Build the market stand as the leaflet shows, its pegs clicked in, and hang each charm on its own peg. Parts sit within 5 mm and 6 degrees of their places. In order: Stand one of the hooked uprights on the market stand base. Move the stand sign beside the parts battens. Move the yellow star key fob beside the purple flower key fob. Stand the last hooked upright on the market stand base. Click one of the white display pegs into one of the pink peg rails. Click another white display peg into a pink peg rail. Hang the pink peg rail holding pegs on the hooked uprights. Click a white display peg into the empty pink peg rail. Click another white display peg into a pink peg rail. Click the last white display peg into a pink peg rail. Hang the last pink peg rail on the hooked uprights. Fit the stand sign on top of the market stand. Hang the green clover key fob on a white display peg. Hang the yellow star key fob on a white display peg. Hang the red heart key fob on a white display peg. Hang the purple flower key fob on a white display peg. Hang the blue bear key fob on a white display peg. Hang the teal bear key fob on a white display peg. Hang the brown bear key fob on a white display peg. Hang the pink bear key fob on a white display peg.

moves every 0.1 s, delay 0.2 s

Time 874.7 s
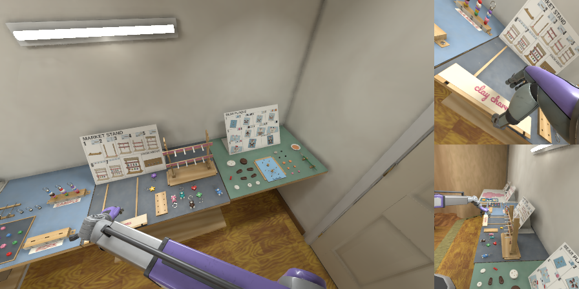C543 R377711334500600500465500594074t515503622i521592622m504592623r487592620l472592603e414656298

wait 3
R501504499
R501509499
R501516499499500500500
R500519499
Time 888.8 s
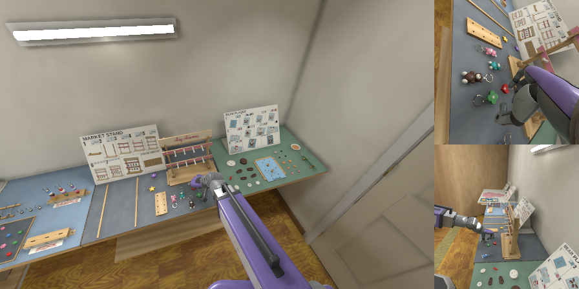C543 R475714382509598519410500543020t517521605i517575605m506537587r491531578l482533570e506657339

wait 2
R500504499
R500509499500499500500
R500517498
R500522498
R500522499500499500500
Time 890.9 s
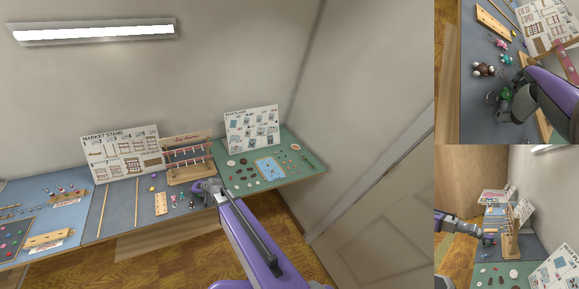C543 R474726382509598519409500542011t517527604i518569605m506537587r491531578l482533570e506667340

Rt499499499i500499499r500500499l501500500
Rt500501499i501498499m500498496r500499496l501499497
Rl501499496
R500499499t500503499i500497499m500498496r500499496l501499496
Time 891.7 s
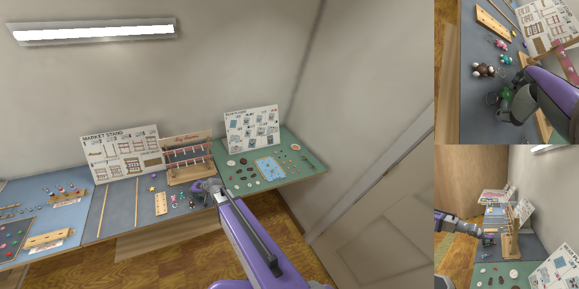C543 R474726381509598519409500542008t517527604i518567605m506534581r492530573l482531565e506666340

R528484508492515510500t500502499
R536484510490519512500
R540484510489522513500
R542485510489523514500
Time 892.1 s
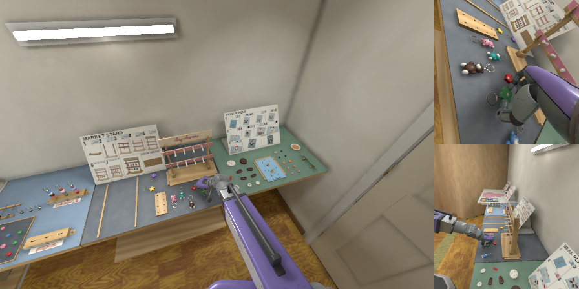C543 R482720384501600510417495556008t517527604i517567605m506533578r492529570l483531562e512663341

R543487510490523514500
R544489509491523514500
R545489509491524514500
R545490508492524514500
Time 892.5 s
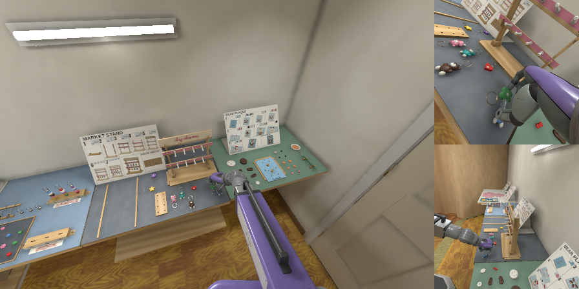C543 R497714387483598497439491579008t517527604i517567606m506533578r492529570l483531562e528660343

R545490508492524514500r500500498
R546492508493524514500i501496498m500500499
R546492508493524514500m500500498r500500497l501500500
R546493507493524514500
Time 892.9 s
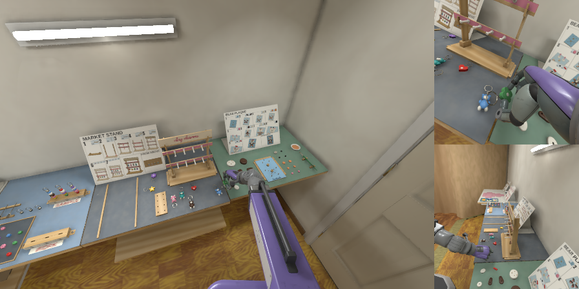C543 R516710391460591496474493596008t517527604i518567605m506533578r492529570l483531562e546659342

R546493506494524514500
R547494505494524514500
R547494505495524514500
R548495505495524514500
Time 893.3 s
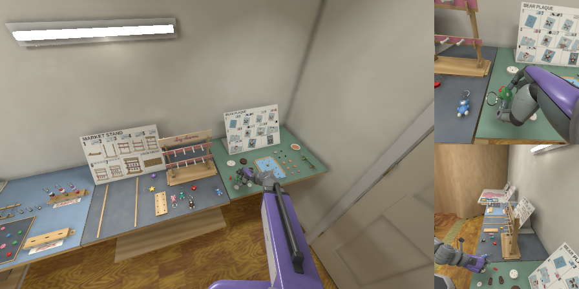C543 R531707394444583502503499600008t517527604i518567605m506533576r492529569l483531562e556659340

R547495505495524515500
R548496505496524515500
R548496505496524515500
R548496504497524515500
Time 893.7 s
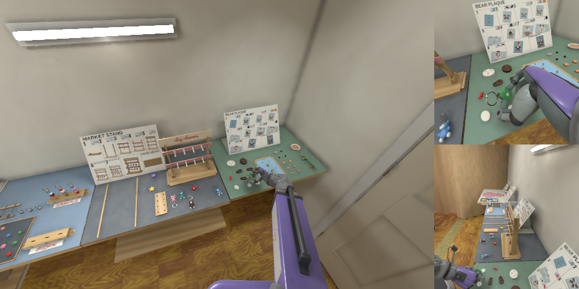C543 R549704397431571517534510594008t517527604i518567605m506533576r492529569l483531562e568660337

R548495503497524516500
R548496503498524516500
R548496503498524516500
R548496503498523517500
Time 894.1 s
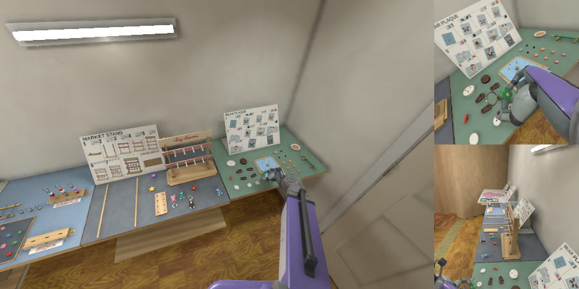C543 R568702400426556537558524578008t517527604i518567605m506533576r492529569l483531562e579661334

R548495503499523517500
R548495503500523517500
R548495502500523517500
R548495501500523518500
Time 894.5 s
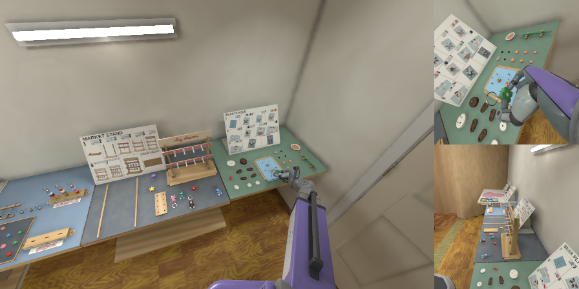C543 R589699403431538562572543554008t517527604i518567605m506533576r492529569l483531562e591662332

R547495501500522518500
R545494501501521518500
R540494500501519516500
R531495499501515513500
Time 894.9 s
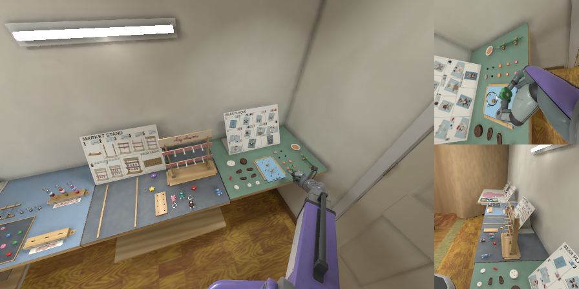C543 R606697404443525578573559535008t517527604i518567605m506533576r492529569l483531562e598662331

R521497499501510509500
R512498500501506505500
Rt501501499i500498499
Rm500500501r499500499l500500501
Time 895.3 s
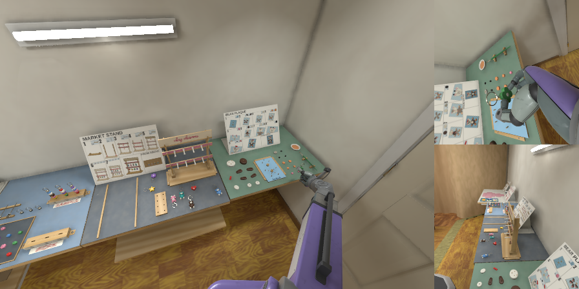C543 R617694405454515588567570523008t517527604i518567605m506533576r492529569l483531562e605662331

Rr499500500l500500502
Ri500497499m500500502
hold
hold
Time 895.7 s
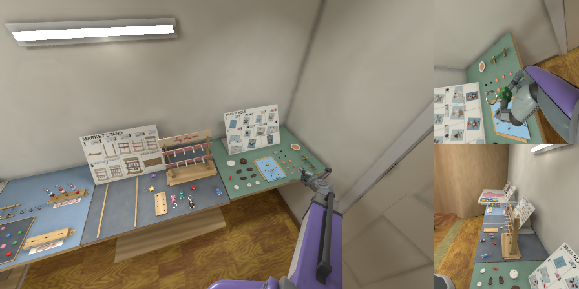C543 R618694405456514589567571522008t518527604i518567605m506533577r492529570l483531562e605662331

hold
R499501499
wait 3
B500502500
B500507500
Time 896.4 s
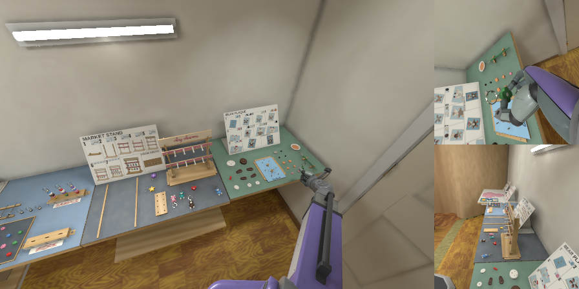C543 R618694405456515588567571522008t518527604i518567605m506533578r492529570l482531563e605662331

B499514500
B498522500
R498499498 B498530500
Rt499501500 B498538500
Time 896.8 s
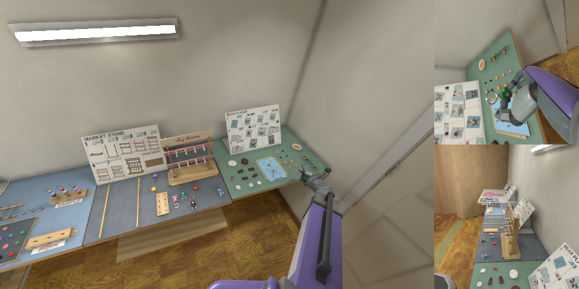C542 R616686407457514589567571521008t518527604i518567605m506533578r492529570l482531563e602653333

B497545500
B497551500
B497557500
B497562500
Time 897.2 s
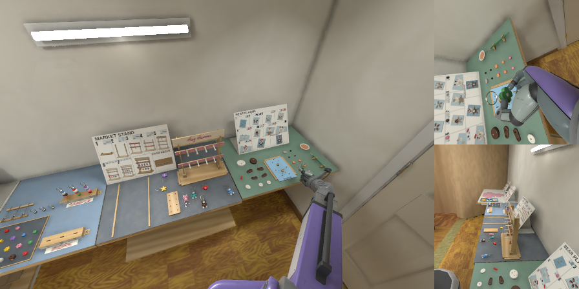C542 R616688406456515589567571522008t518527604i518567605m506533578r492529570l482531563e605655332

B497568500
B496570500
B495574500
B494575500
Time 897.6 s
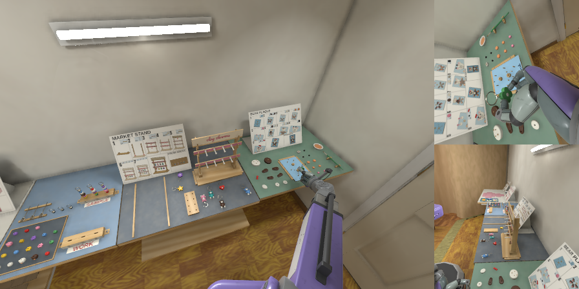C542 R613689403456515589567571522008t518527604i518567605m506533578r492529570l482531563e604656328

B495575500
B496576499
B495576501
B495574501
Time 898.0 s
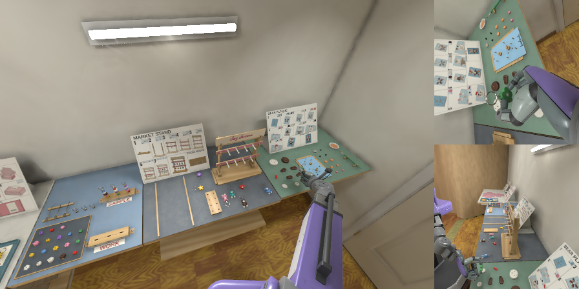C543 R614688404455515588567571522008t518527604i518567605m506533578r491529570l482531563e606655330

B495572500
B496568500
B495564500
B495559501
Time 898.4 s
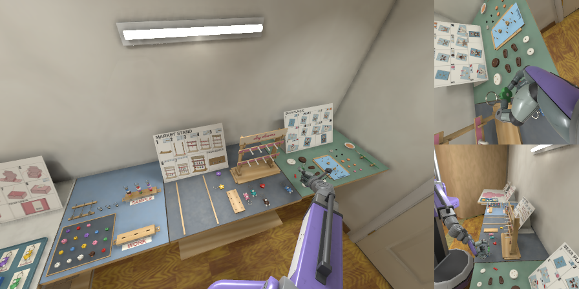C542 R613687406455514588567571523008t518527604i518567605m506533578r491529570l482531563e605655332

B495554500
B497548500
B498541500
B499535500
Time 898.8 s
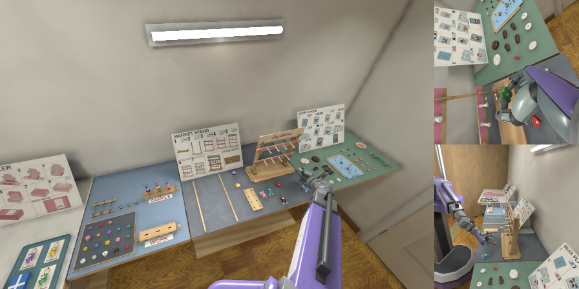C541 R617686408456514589567570522008t518527604i518567605m506533578r491529570l482531563e607655337

B499527500
B500519500
B500511500
hold
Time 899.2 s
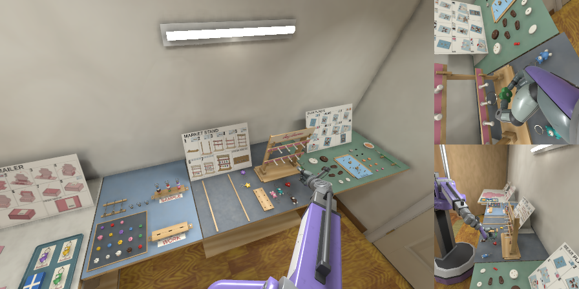C541 R619687410456515589567571522008t518527604i518567605m506533578r491529570l482531563e607655339

hold
hold
R499502502
R498506505
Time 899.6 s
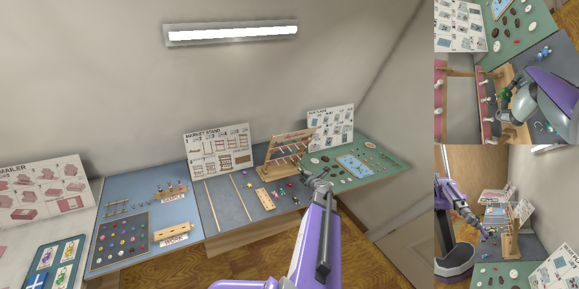C541 R619689414456515589567571522008t518527604i518567605m506533578r491529570l482531563e606657342

R497512510
R496516514
R495518517
R495517518
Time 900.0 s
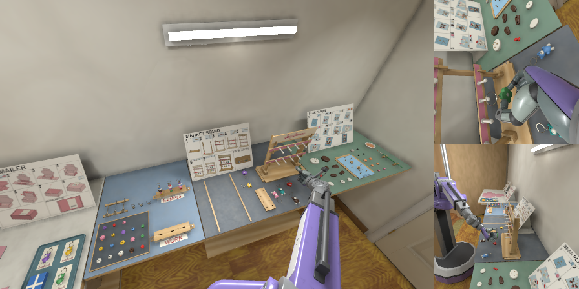C541 R618692417456514589567571522008t518527604i518567605m506533578r491529570l482531563e606659344

R495513514
R497508509
hold
hold
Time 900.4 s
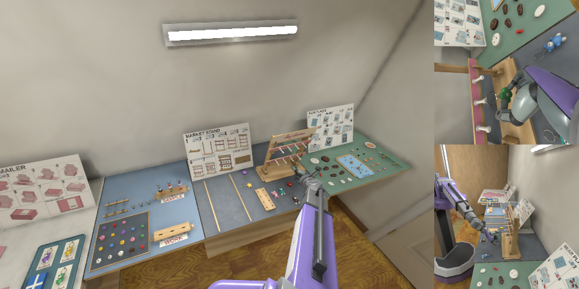C541 R616699423456514589567571522008t518527604i518567605m506533578r491529570l482531563e605665351

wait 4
R500499500
R500498500
hold
hold
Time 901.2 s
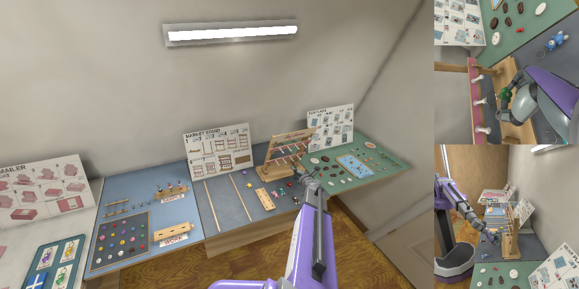C541 R616699424456515589567571522008t518527604i518567605m506533578r491529570l482531563e604666352

hold
R499500501
R498500504501500500500
R496499508502501500500
R495499511503501501500
R495499512
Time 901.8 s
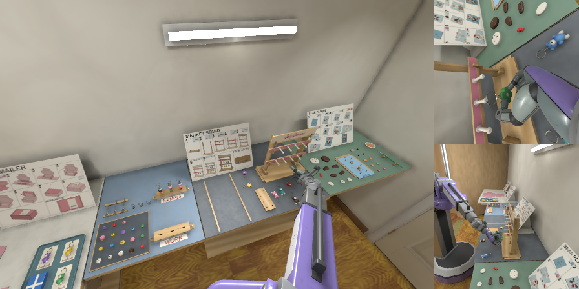C541 R615699424456514589567571522008t518527604i518567605m506533578r491529570l482531563e604666352

R495500512
R496501510
R497502508
R499501505
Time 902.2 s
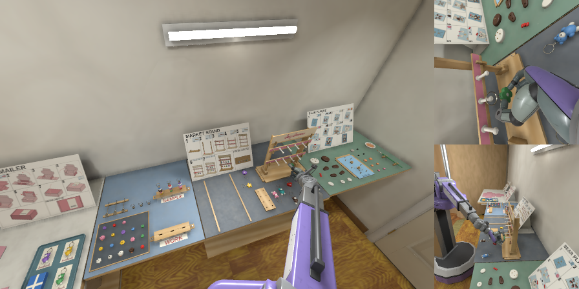C541 R613699429457512589567571523008t518527604i518567605m506533578r491529570l482531563e603667356

R499500503
hold
R500500500
hold
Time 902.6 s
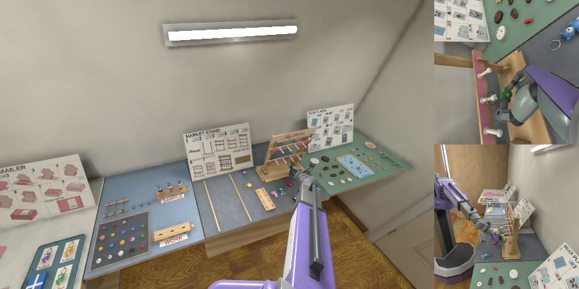C541 R612700432456512589567571523008t518527604i518567605m506533578r491529570l482531563e602668358

Rt499502499i501497499
hold
Rt499501499i500498499r500500499
Rt501500500i499500500r500500501l500500501
Rt501499500i500501500r499500500l500500499
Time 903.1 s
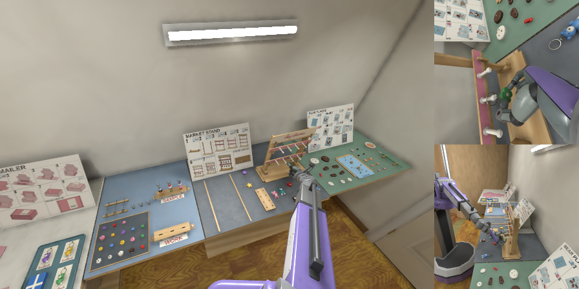C541 R612700432456512589567571523008t517527604i518567605m506533578r491529570l482531563e602668359

Ri500501500r500500499l500500499
Rt500498500i500501500r500500499l501500500
Rt500498500i500501500l500500501
Rt499495501i499505500
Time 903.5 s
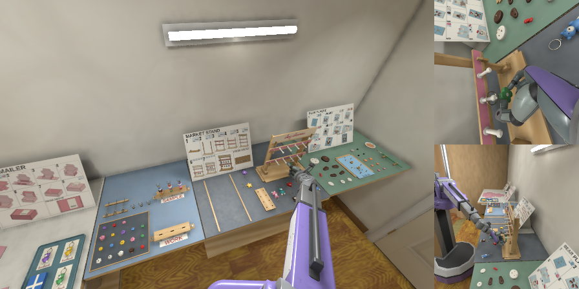C541 R612700432457512589567571523010t518526604i518569605m506533578r491529571l482531562e602668359

Rt499494502i499507500m500501504r500501503l500501502
Rt499496501m500502506l500502504
Rm500503507r500501503l500502504
Rr500501503l500501502
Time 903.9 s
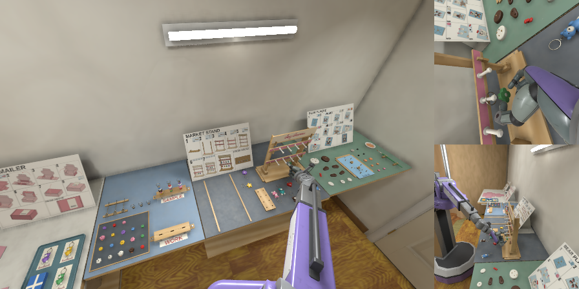C541 R612700432457512589567571523017t517521605i517573605m506533579r491530571l482531563e602668359

Rm500501503r500501503l500501502
Rr500501503
R500499499l500500504
R501499495
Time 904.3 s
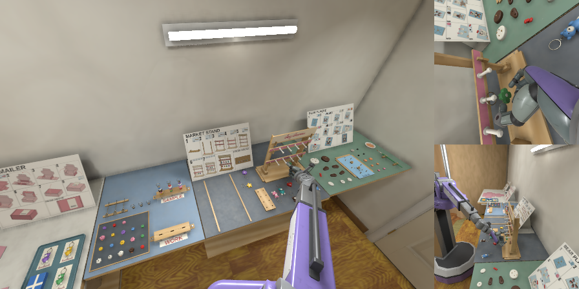C541 R612700432456512589567571523021t517520606i517576605m506536586r491531576l482533567e602668359

R503499490r500500501
R503499481499498498500
R499498473496496495500
R489497469492491490500
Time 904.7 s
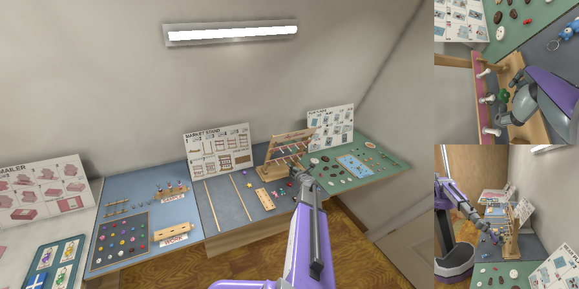C541 R613700430457512589567571523021t517520606i517576605m506536587r491532578l482533570e602668357

R477495469488486484500
R466495472483481479500
R457495476480478477500
R451496480478477476500
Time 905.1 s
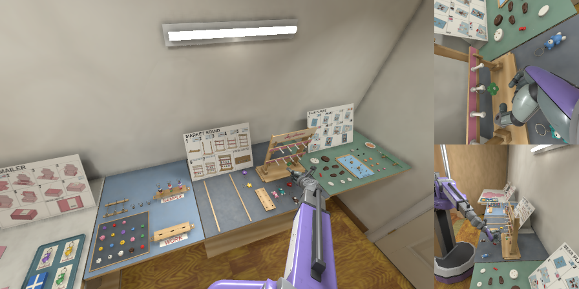C541 R609699419450525583573564525021t517520606i517576605m506536587r491532578l482532570e600663349

R448497484477477476500
R446499488477478476500
R445500492477479475500
R446503495478479473500
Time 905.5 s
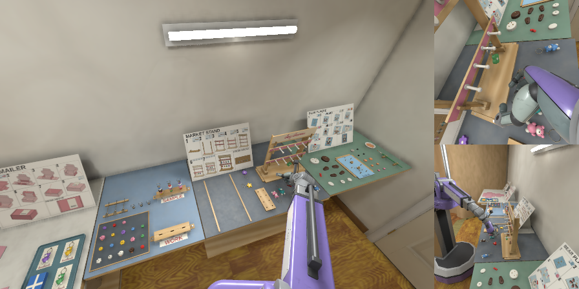C541 R591700410443562554582547532021t517520606i517576605m506536587r491532578l482532570e586651349

R447505498479480472500
R449508500480481471500
R451510500481482470500
R456512500483483471500
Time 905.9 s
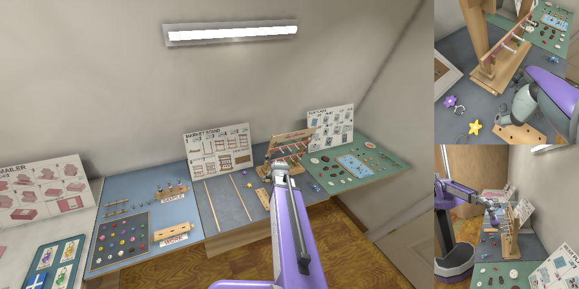C541 R571702406461590518586528544021t517520606i517576605m506536587r491532578l482532570e564645357

R462512500485485474500
R472510501489489479500
R481508500493492485500
R490504500496495492500
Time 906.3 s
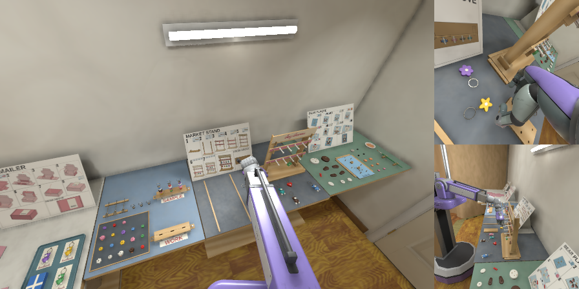C541 R555706405498600491581507558021t517520606i517576605m506536587r491532578l482532570e538649366

R497502499498498497500
R500500499
hold
hold
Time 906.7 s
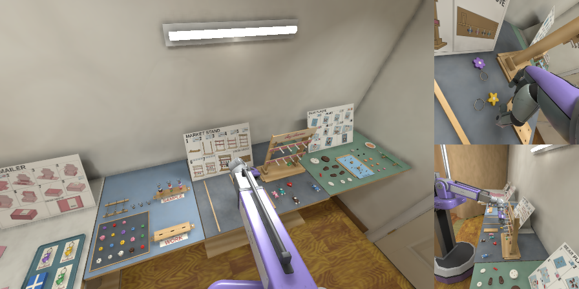C541 R551709405513598484577500564021t517520606i517576605m506536587r491532578l482532570e529653368

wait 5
R501500499
hold
hold
hold
R501503499
R501508499
R501515498500501500500
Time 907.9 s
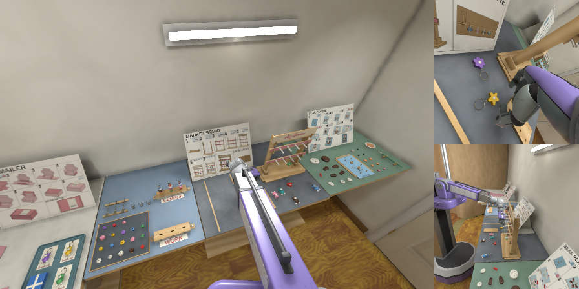C541 R551709405513598484577500564021t517520606i517576605m506536587r491532578l482532570e529653368

R501520498500502500500
R501522499
R501520499
R501514499
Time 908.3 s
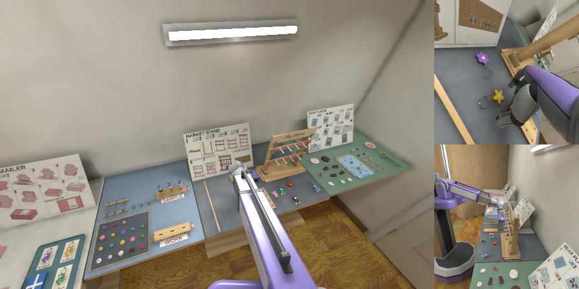C541 R551715404513598484578500563021t517520606i517576605m506536587r491532578l482532570e529657368

R501509499
hold
R500501500
R500500499
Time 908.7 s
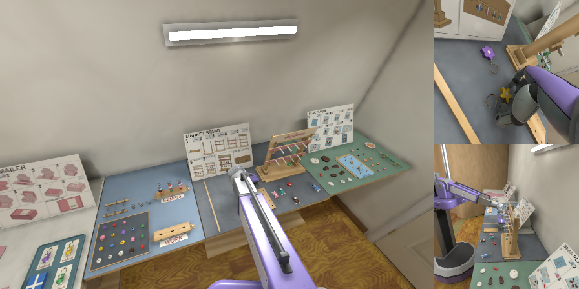C541 R551721404513598484578500563021t517520606i517576605m506536587r491532578l482532570e529663368

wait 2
Rt500503499i500496500
Rt501504498i501495500
Rt501504499
Rt501504499i501495500
Rt500504500i500495500
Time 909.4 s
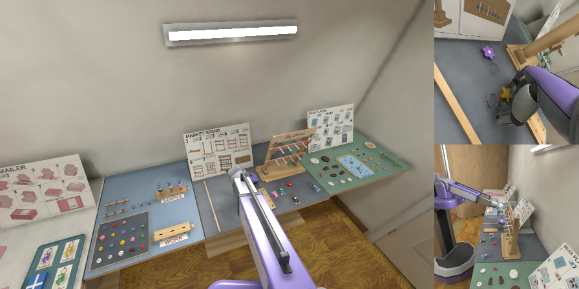C541 R551721404513598484578500563018t517522605i517574605m506536587r491532578l482532570e529663368

Ri500495500
Rt500498500i500499500
Rt500500499i501498499m500500498r500499498l501500499
R501499500t500501499i501497499m500498496r500499496l501499496
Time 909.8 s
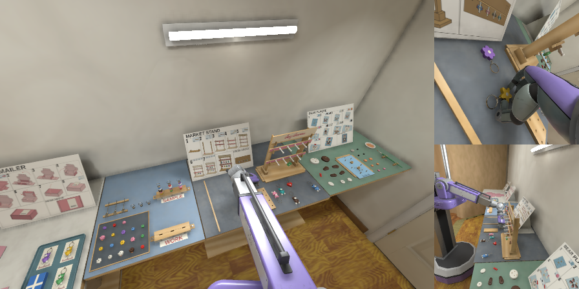C541 R551721404513598484578500563012t517526604i517570605m506536587r491532578l482532570e529663368

R501497500t500503499i500496499m500498496
R503492500500501502500m500498496r500499496l501499496
R507487500502503506500t500503499m500498496r500499496l501500496
R513483500505506511500i500497499m500499496r500499496l501500496
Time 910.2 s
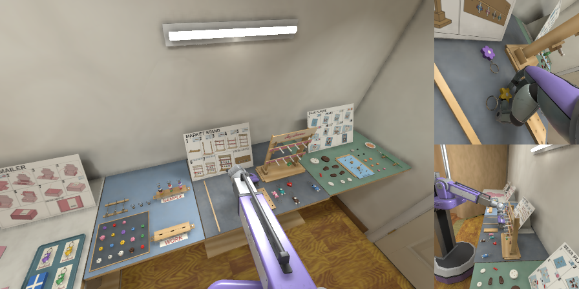C541 R551721404513598484578500563011t517525604i518569605m507534583r492531575l482532567e529663368

R519482500508508516500m500499497r500499496
R523481500510510519500i501496499m500500497r500499496
R527482500511512521500
R528483500512513522500
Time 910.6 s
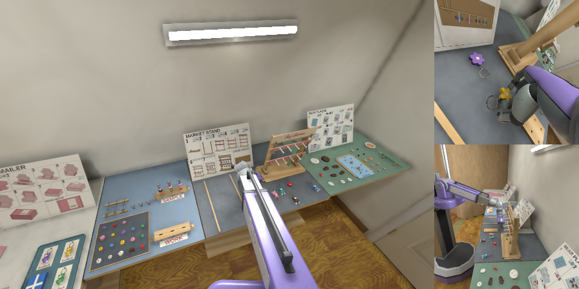C541 R556714405496599491582509556010t517526604i517569605m507533578r492529570l483531562e541654366

R528486499513514522500
R528488499513514521500
R529489499513514520500
R529490499513514520500
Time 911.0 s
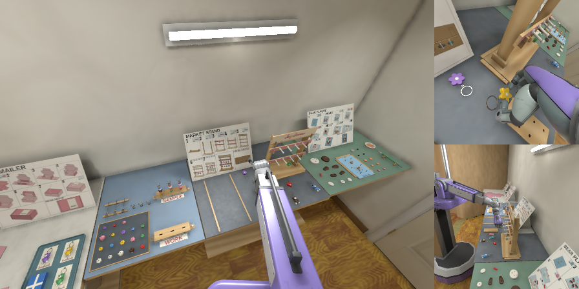C541 R564709406470595507586524546010t517526604i518569605m507533577r492529569l483531561e554650362

R529491499513515520500
R529492499513516519500
R528493500513516519500
R528495501513517519500
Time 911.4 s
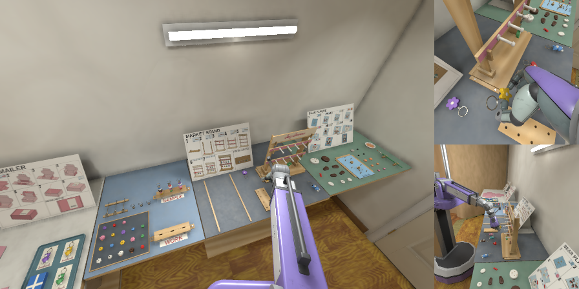C541 R574705406449581530585541534010t517526604i518569605m507533577r492529569l483531561e570649355

R528496503513517519500
R529496505513517518500
R528497506513517518500
R528498509513517518500
